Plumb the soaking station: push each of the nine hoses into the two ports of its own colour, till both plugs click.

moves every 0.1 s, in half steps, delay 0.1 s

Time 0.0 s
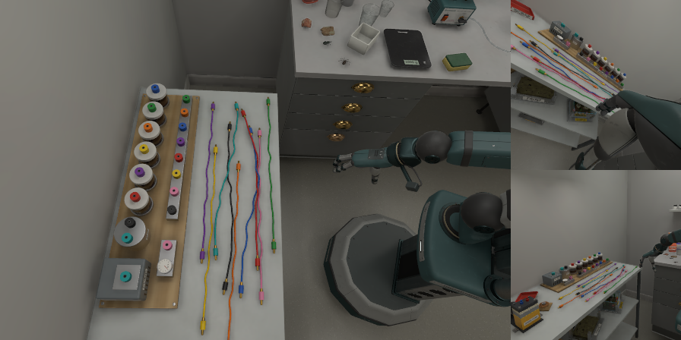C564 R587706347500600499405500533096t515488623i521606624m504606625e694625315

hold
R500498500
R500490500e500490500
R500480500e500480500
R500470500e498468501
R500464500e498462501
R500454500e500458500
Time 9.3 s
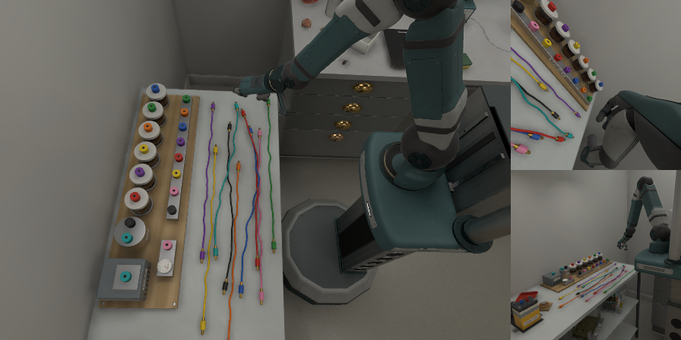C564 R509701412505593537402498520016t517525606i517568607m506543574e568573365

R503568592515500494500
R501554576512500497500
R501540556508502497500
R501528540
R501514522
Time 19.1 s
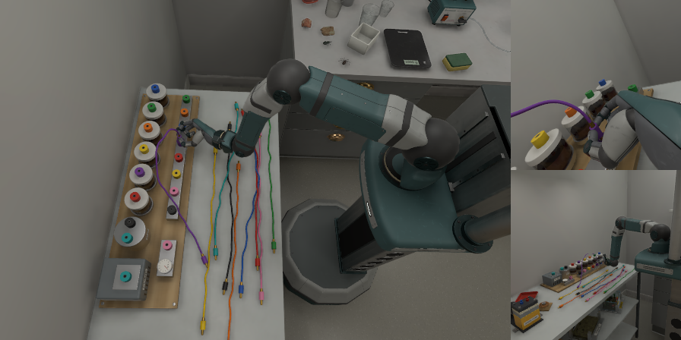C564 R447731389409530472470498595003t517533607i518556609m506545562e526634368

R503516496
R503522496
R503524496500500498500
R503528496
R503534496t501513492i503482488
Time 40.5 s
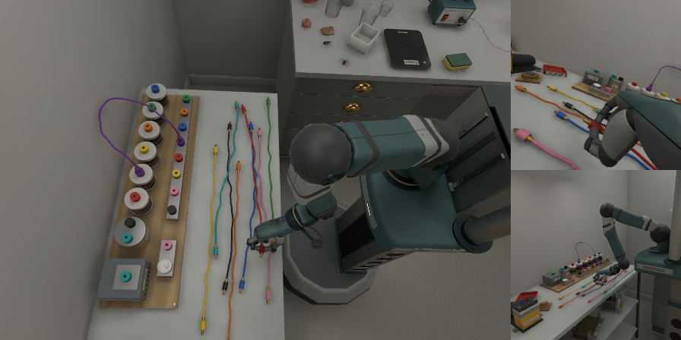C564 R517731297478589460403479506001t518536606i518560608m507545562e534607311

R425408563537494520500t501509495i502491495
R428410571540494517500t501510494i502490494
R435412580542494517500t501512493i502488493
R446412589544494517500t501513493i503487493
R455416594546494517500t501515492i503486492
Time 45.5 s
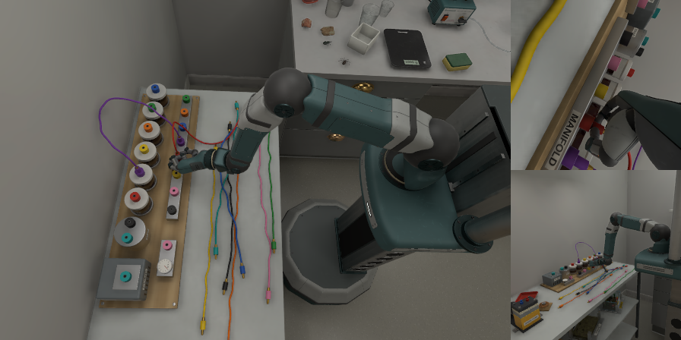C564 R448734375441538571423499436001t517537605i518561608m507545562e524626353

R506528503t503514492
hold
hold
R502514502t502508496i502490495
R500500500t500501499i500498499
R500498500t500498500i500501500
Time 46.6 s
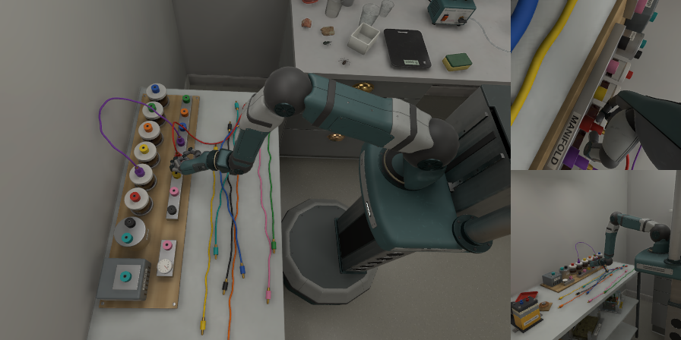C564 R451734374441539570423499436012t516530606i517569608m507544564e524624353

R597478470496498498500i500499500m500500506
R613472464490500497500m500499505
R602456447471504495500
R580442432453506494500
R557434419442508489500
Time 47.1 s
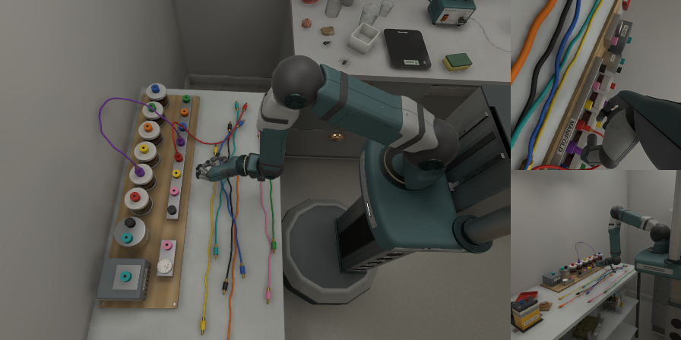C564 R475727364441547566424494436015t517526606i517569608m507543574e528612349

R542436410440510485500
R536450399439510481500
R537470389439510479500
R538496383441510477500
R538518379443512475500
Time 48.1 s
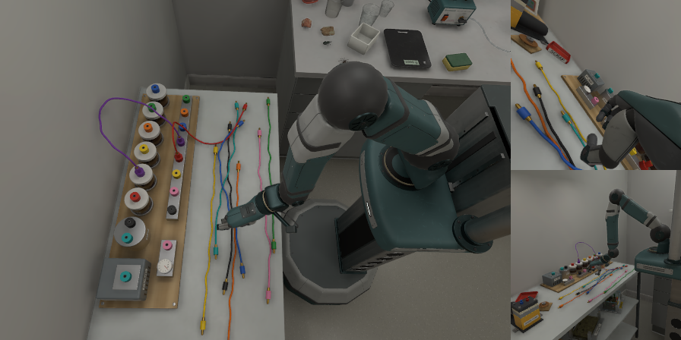C564 R499725307480598496405480476015t517526606i517569608m507543574e541591322

R523564425468524472500
R514552448480514482500
R508540467491504491500
R504522483
R501508494
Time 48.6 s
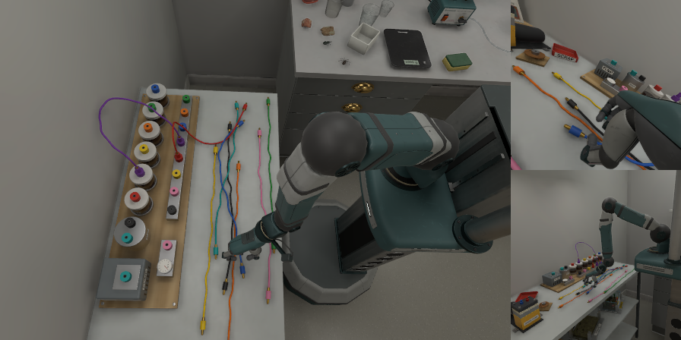C564 R504741289499597474400497493015t517526606i517569608m507543574e536603309

hold
hold
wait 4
R505512487498498500500
R507524477496496500500
R505532477
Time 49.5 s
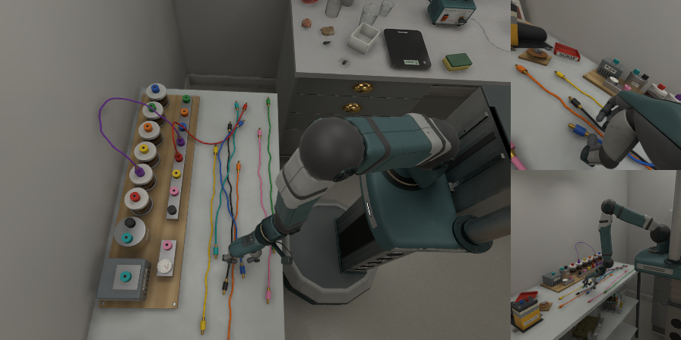C564 R505742288499596474400497492015t517526606i517569608m507543574e536605308

R502532486
R503528494498500500500
R502522496
R500512498
hold
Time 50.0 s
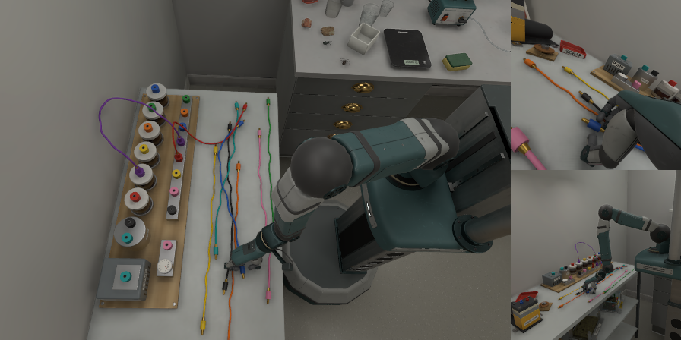C564 R506750284499596472400496491015t517526606i517569608m507543574e533613304

Rt500499501
hold
Rt501504501i501495500
hold
hold
Rt500503500i500495500
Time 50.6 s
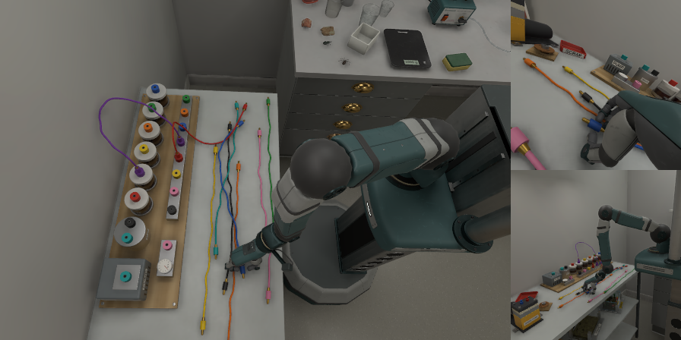C564 R506750284499596472400496491011t518528606i518565608m507543574e533613304

Ri500495500
R502504500
Rt500502500i501495500
Rt500503500i501495500
Rt500503500i501495500
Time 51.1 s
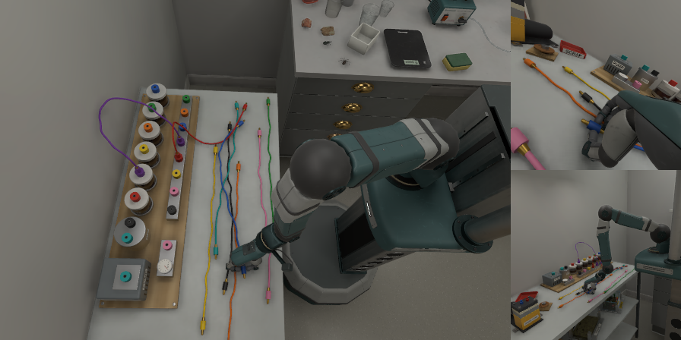C564 R506750284499596472400496491005t518532606i518560608m507543574e533613304

Rt500499500i500499500
Rt500505497i501493496m500500499
Rt501512494i502488493m500500497
Rt501516492i503484491
Rm500500497
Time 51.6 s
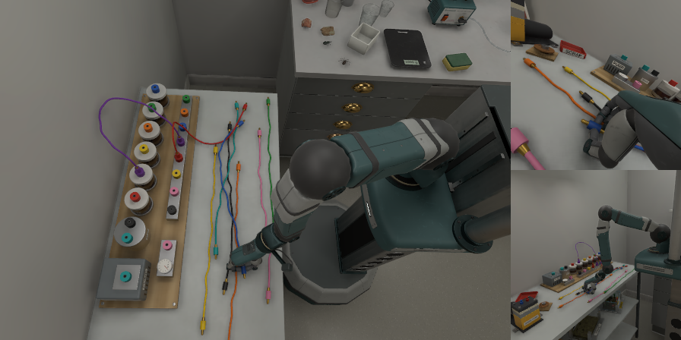C564 R505750284499596472400496491002t518534605i518558607m507543572e533613304

Rt502515493m500500497
Rt502515492m500500497
Ri503485491m500500497
R502500502t502515492m500500497
R499484510500502500500
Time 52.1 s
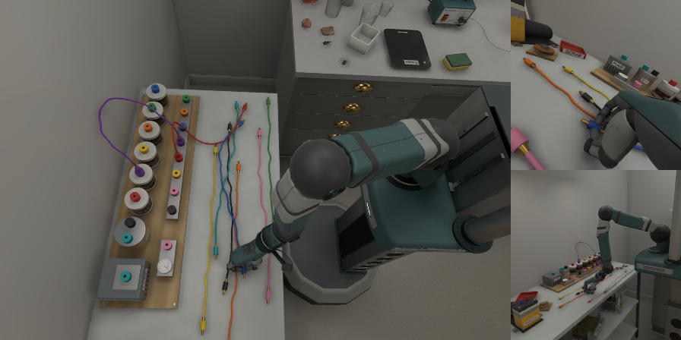C564 R505750284499596472400496491001t518535606i519558607m507543568e533613304

R494464521502504500500m500500497
R488438538502506502500
R484422552505508505500
R478410567507506509500i503484491m500501498
R473406580512504513500
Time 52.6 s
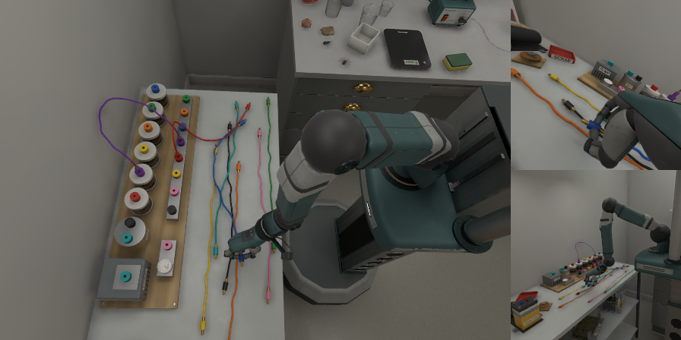C564 R503736293495596474400494496001t518535606i519558607m507544564e536602311

R469406590518502518500
R467412597522500519500
R466420603524500519500
R465426607526500519500
R465430609528502517500
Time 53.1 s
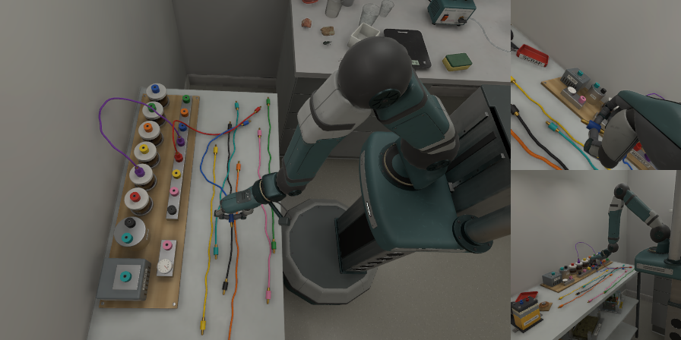C564 R494713317479597491402479494001t518534606i519557608m507545563e547583328

R463432611530502517500
R461436613532502516500
R462440617534504514500
R462442617534504512500
R462442617535504510500
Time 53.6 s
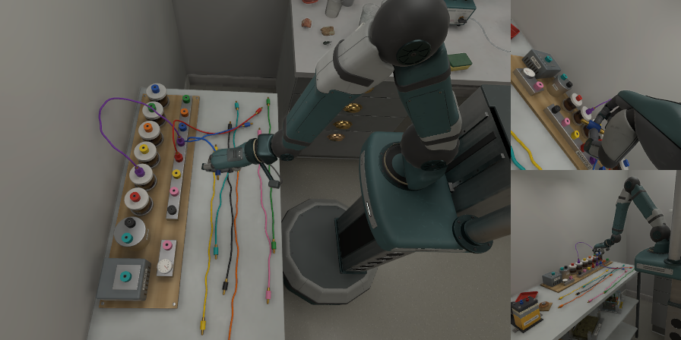C564 R484696346466592518406468488001t518534606i519557608m507545563e558574340

R462442617535504510500
R461444615535504508500
R462442617537502508500
R462444617539502505500
R458450618539502503500
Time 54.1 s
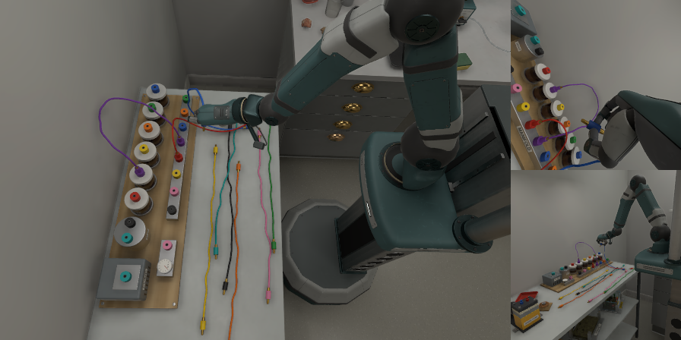C564 R473681377460579547408466480001t518534606i519557608m507545563e564571348

R454456618539502503500
R448466617539502503500
R443476616538502501500
R435494613540500499500
R428512607540500499500
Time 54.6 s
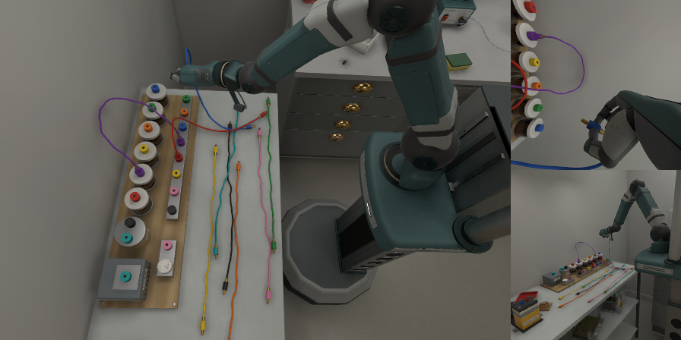C564 R460670408460558571408474470001t518535606i519557608m507545563e560576357

R421540594540498499500
R417562578540496497500
R419584560536494498500
R421596546530494498500
R424604535522496499500
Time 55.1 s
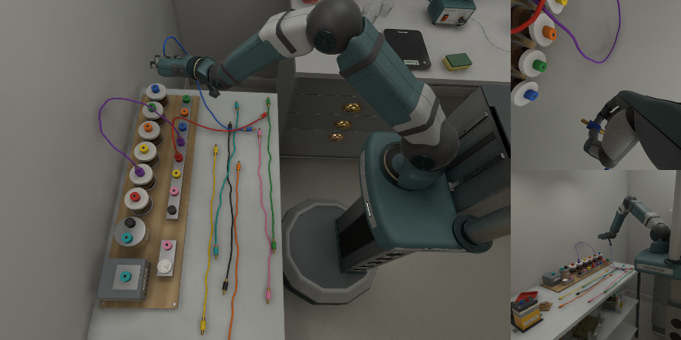C564 R439683430459532585409488461001t518534606i519557608m507545563e542598370

R429606531514496500500
R444598523
R459586513
R474566503500498500500
R486552498
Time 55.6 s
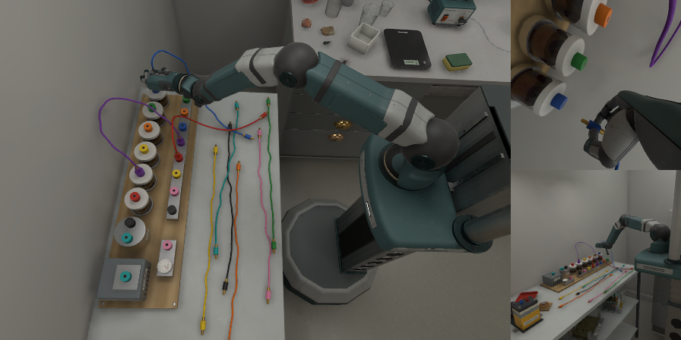C564 R425706439458525588409492459001t518534606i519557608m507545563e531630376

R493530495
hold
hold
hold
hold
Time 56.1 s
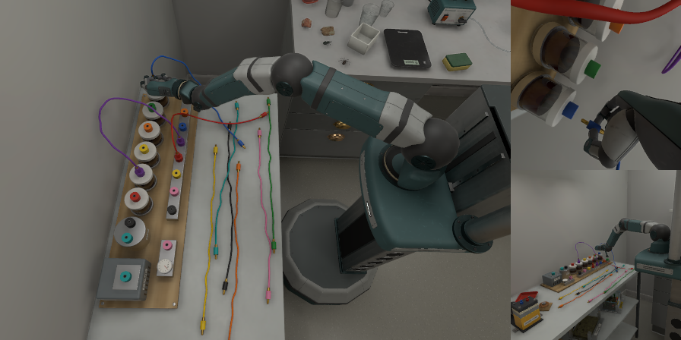C564 R424711438458525587409492459001t518534606i519557608m507545563e530637376

hold
R495506495500498498500
R491510493501498494500
R491512495
R496510498
R500512500
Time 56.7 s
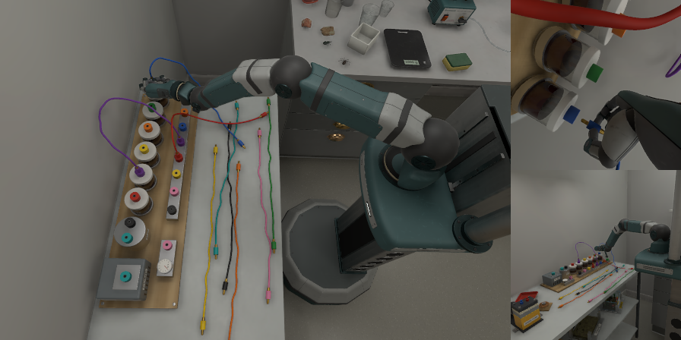C564 R422713437458525587410494458001t518534606i519557608m507545563e529639375

R502516500
R500516500
R500514500
R500512500
hold
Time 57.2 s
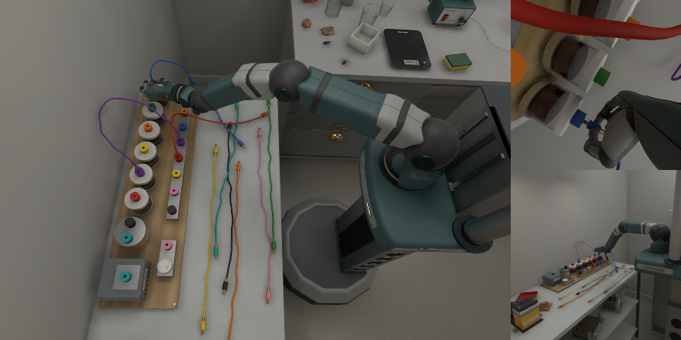C564 R422716437458525587410494458001t518535606i519557608m507545563e529642375

hold
hold
R504508500
R506516499
R504522502
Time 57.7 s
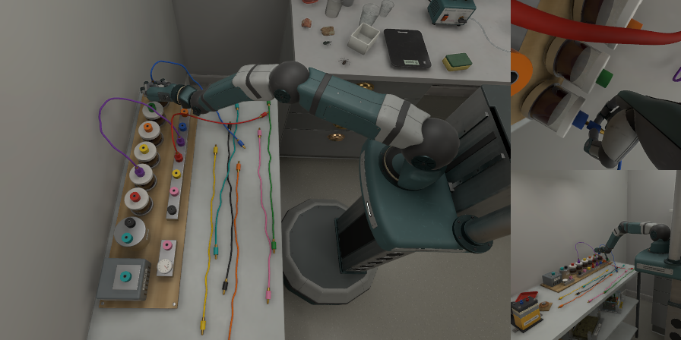C564 R423718437458525587410494458001t518535606i519557608m507545563e529643375

R504526502
R504532502
R506532501
hold
hold
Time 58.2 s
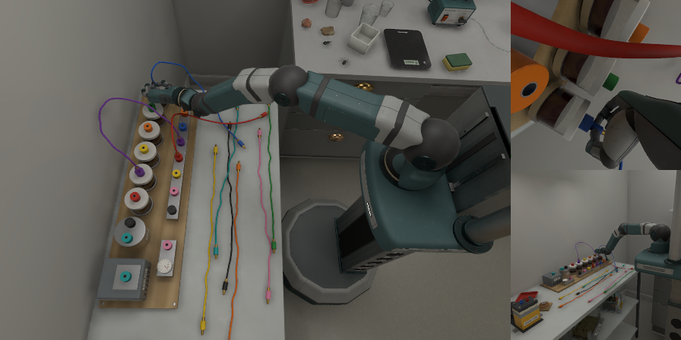C564 R423720437458525587410493458001t515535605i518558608m507545563e529646376

hold
R502510500t503511495i502487493
R500500498t501504498i501495498
R500498498t500499500i500501500
R502498498t500497501i500503500
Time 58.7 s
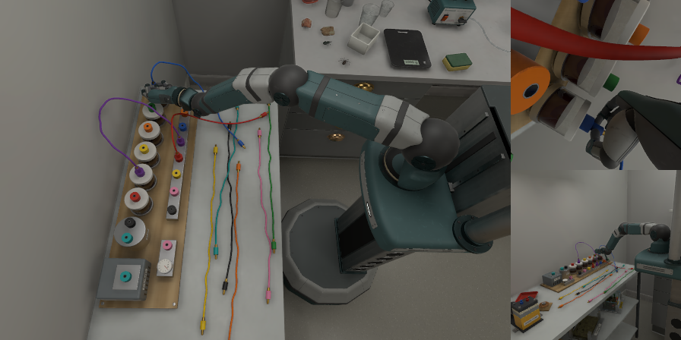C564 R423720437458526587409494458002t515535605i518559609m507545563e529646376

R511496489t500495500i500504499
R523494477500498500500t500489500i499510498m500499505
R544492464t501493500i499509498m500498507
R563492456i499506499m500498507
R586492447500498500500i500500501m500500506
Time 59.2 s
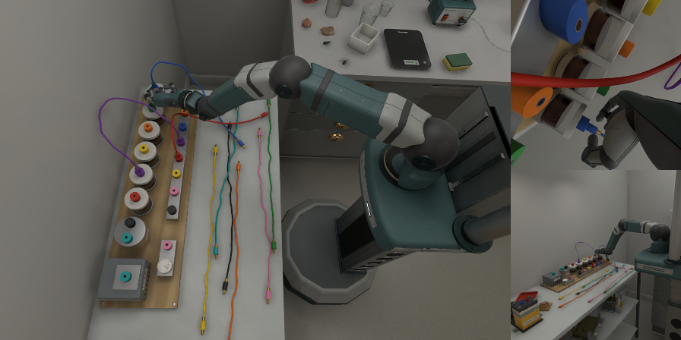C564 R430719432457526587410494457016t516525606i517570607m507543568e529638375

R605492439t501500501i500498501m500501505
R619492437
R622492439t501500500
R624490439498500500500
R622488445492502499500
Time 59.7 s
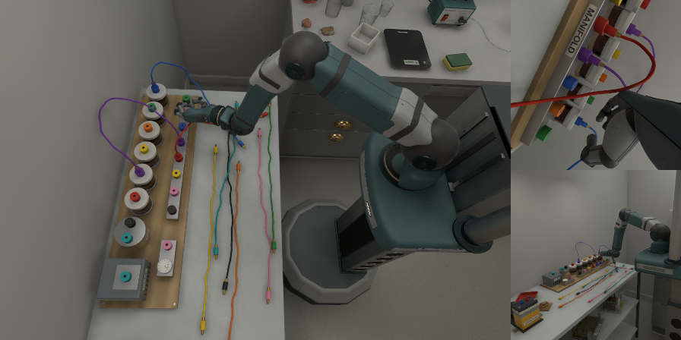C564 R458717415456526586410494456016t517525606i517568608m507543574e532619372

R619492468473510497500
R613500499457520497500
R593510537449530498500
R575516570449536498500
R564512583449540498500
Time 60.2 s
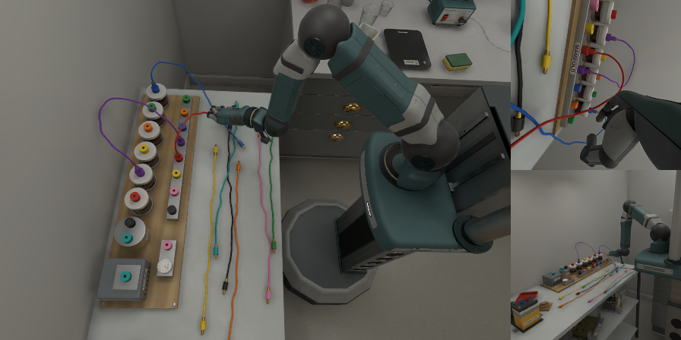C564 R486718413469552579405484473015t517526606i517568608m507543574e539605374

R563504585452542500500
R560502583454542502500
R558510578456542501500
R546528563454542504500
R534542546456538505500
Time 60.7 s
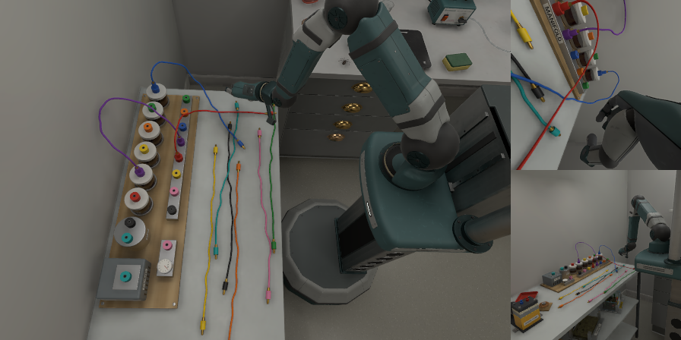C564 R501722432494582557403481517015t517526606i517568608m507543574e551598384

R519548528470526502500
R510544513486512500500
R504526503496504500500
hold
hold
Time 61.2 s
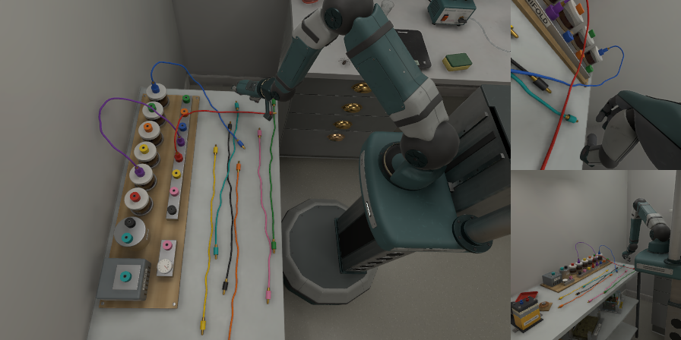C564 R505732437500591541408484536015t517526606i517568608m507543574e552603389

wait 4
R498500502
hold
hold
hold
R503502496499486478500
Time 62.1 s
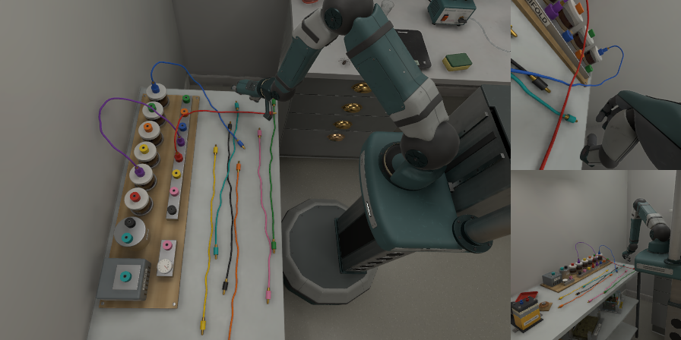C564 R505732437500591541408484536015t517526606i517568608m507543574e552603390

R509504493497472458500
R507502493496466450500
R507502493492462451500
R505502493490460451500
R505502493488458453500
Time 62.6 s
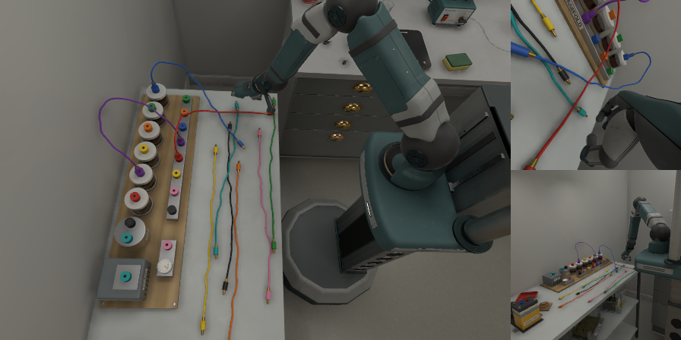C564 R508733436520589541402516514015t517526606i517568608m507543574e553600388

R507504493487456455500
R509506493485456458500
R509506493483454460500
R511506493481454462500
R511506491478454464500
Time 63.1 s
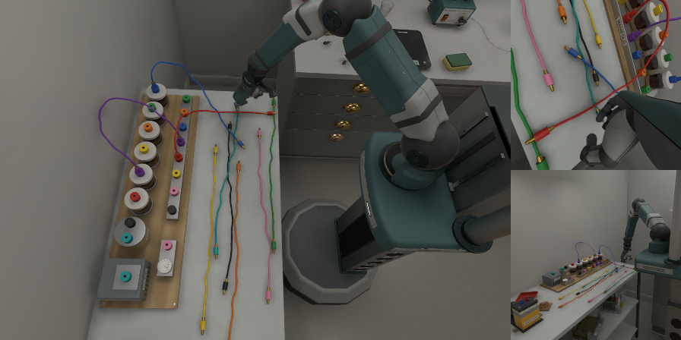C564 R510734434538582543419551473015t517526606i517568608m507543574e551603388

R513506490476452467500
R513506490474452469500
R515508490470452471500
R515508490466454472500
R515508492465454474500
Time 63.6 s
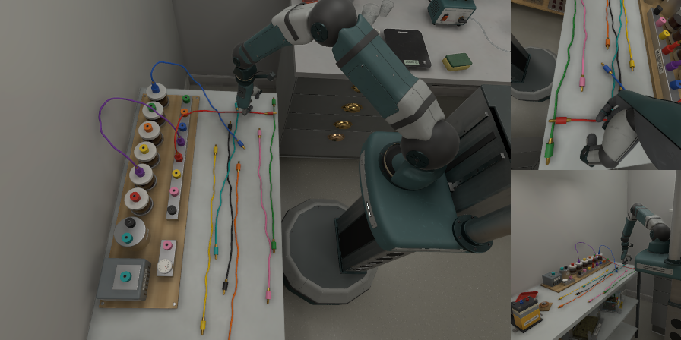C564 R514735432542580542457559432015t517526606i517568608m507543574e547613390

R513508492463454478500
R513508492459456481500
R511506493457458481500
R511506493454460483500
R511508495452460486500
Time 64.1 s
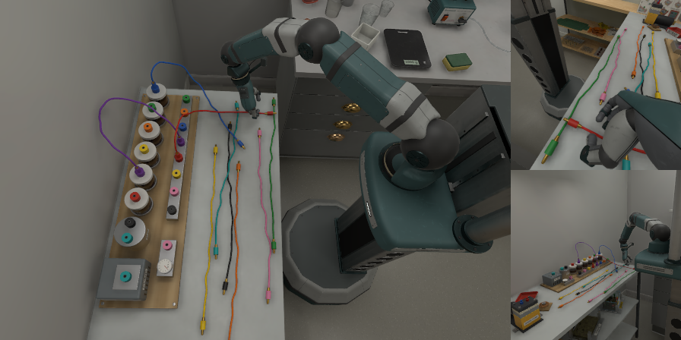C564 R517737430543585531500535406015t517526606i517568608m507543574e543630394

R511510495452464490500
R515514494463476492500
R519518494475486495500
R516514496488494497500
hold
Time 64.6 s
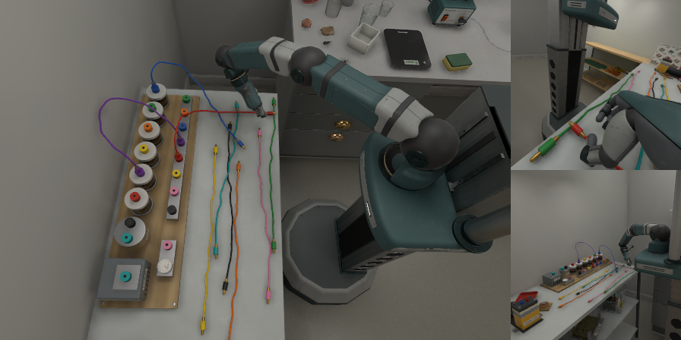C564 R521740428544589511527499404015t517526606i517568608m507543574e543651396

hold
hold
R514512502500504498500
R531526506502508496500
R533534508502510496500
R525534505502508496500
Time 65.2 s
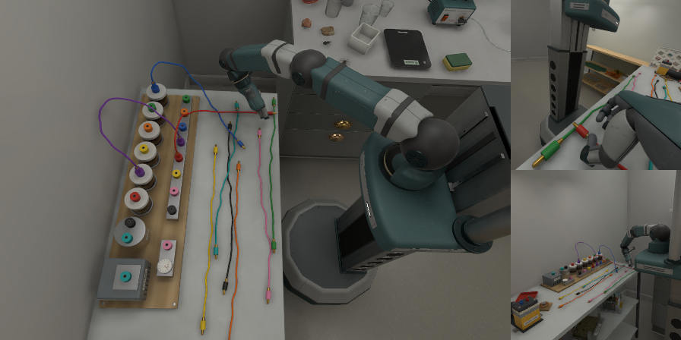C564 R525743428546588509525497403015t517526606i517568608m507543574e545653397

R512530503
R506524499
R502512500500500500500
hold
hold
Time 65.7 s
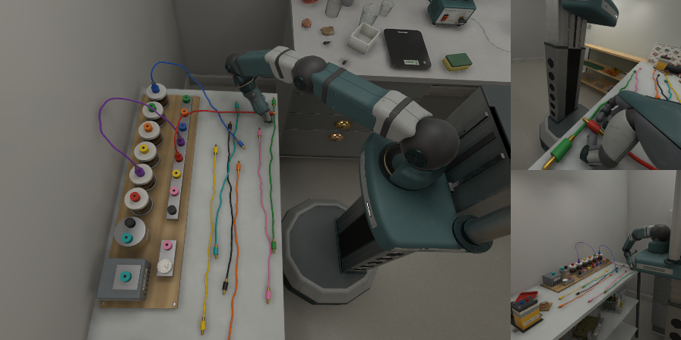C564 R529750429548588507521497402015t518526606i517568608m507543574e547659398

Rt500504501i501495500
hold
Ri501495500
Ri500495500
Rt499502500i500495500
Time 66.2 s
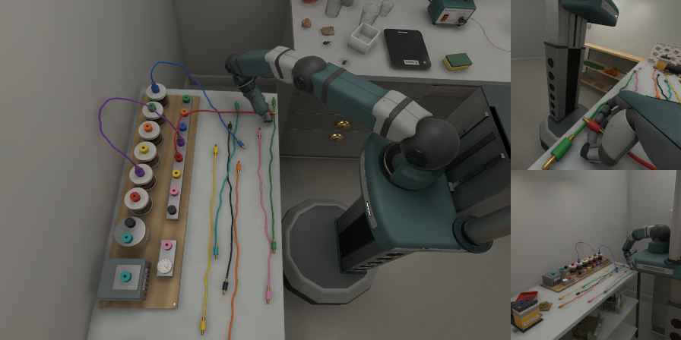C564 R529750429548588508521497402010t518529606i518563608m507543574e547659398

Rt499503500i500495500
Rt499503500i501495500
Rt499504501i500497500
Rt500504498i501495497m499500499
Rt500510495i502490493m500500497
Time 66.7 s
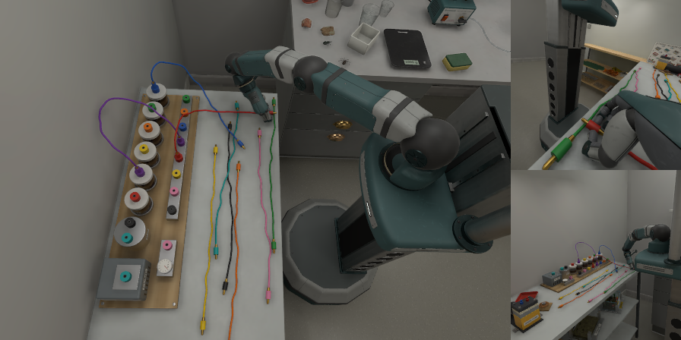C564 R529750429548588508521497402004t518531607i518558609m507543574e547659398

Rt501515492i503485490
Rt501513493i503486491m500500497
Rt501513494i503486492m500500497
R500500500t500508497i501489495m500500497
Rt500505499i501492497m500500497
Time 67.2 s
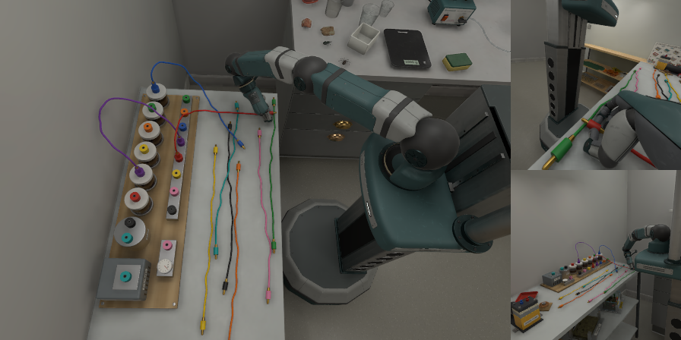C564 R529750429548588507521497402001t518534605i518557607m506544570e547660398

Rm500500497
R500500498t501507497i502489495m500500497
R493484493500498500500t501509495i503488493m500500497
R486464484502496500500t501511494i503486491m500500497
R473438473506492503500t501507496i501489493
